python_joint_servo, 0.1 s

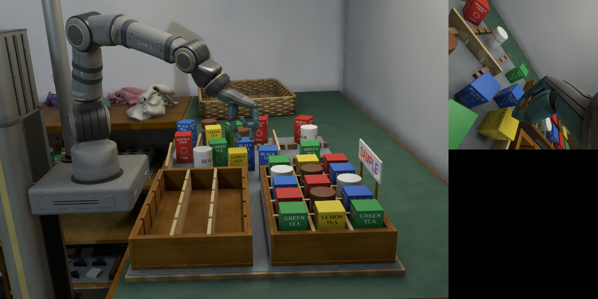R joints 69 11 41 99 4 33 -34, 493 -233 116, 4 -20 -98, 100 -6 5, 8, tips 12 25 105, 13 53 106, 5 37 62. Torso joints 380. Base. Camera 480 -1247 415, -3 95 -31, 100 2 -4
arm.servo_j([1.211, 0.185, 0.718, 1.724, 0.076, 0.576, -0.602])
arm.gripper.move(0.008)
arm.move_thumb(0.012, 0.025, 0.105)
arm.move_index(0.013, 0.053, 0.106)
arm.move_middle(0.005, 0.037, 0.062)
torso.move(0.380)
base.move(0.000, 0.000, 0.000)

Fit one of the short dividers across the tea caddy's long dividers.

arm.servo_j([0.986, 0.170, 0.669, 1.758, -0.167, 0.507, -0.266])
arm.move_index(0.013, 0.054, 0.106)
